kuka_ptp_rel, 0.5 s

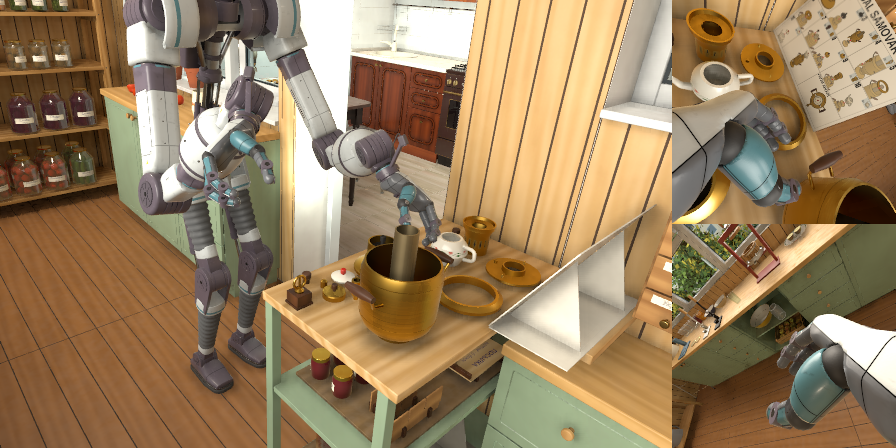R joints 29 12 0 124 -30 -95 128, 679 -414 366, 91 -14 -39, -29 -89 -35, 54, tips 22 20 153, 34 94 154, 9 95 154. L joints 38 11 -31 97 0 -74 129, 795 17 168, 60 -61 -52, -37 -79 50, 55, tips 21 -20 153, 34 -95 155, 9 -95 154. Torso joints 540. Base. Camera 1365 -955 708, -59 68 -43, 74 67 5

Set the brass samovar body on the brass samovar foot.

R: PTP_REL {A1 2.34, A2 0.41, A3 -1.86, A4 -10.59, A5 14.53, A6 3.76, A7 1.78}
R: GRIP(53.7)
R: SET_thumb({thumb_x 0.0, thumb_y -2.2, thumb_z 0.8})
R: SET_index({index_x 0.0, index_y 3.0, index_z 0.8})
R: SET_middle({middle_x 0.0, middle_y 2.0, middle_z 1.0})
L: PTP_REL {A1 7.85, A2 -5.34, A3 0.57, A4 -9.39, A5 2.07, A6 -7.67, A7 11.56}
L: GRIP(53.9)
L: SET_thumb({thumb_x 0.1, thumb_y 3.6, thumb_z 0.5})
L: SET_index({index_x 0.0, index_y -2.6, index_z 0.5})
L: SET_middle({middle_x 0.2, middle_y -2.0, middle_z 0.5})
